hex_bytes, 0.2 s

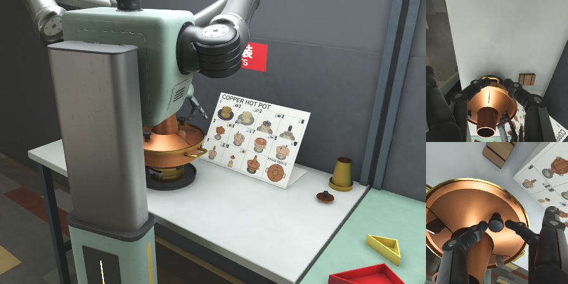R -116 523 1427, 0 100 0, 100 0 8, 30, tips 0 -26 145, 23 89 140, 0 22 146, -23 92 138. L -366 424 1538, 1 100 1, 62 -1 78, 21, tips 0 20 145, 23 -102 129, 0 -19 146, -23 -103 129. Base. Camera 748, 0 40 92, 100 -1 0

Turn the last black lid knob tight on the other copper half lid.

8078077FE7FA7FE5C7C7980080F8018008807998007E08008008737A78037FD800800800800D3F800800800800800800800800800800800800800800800
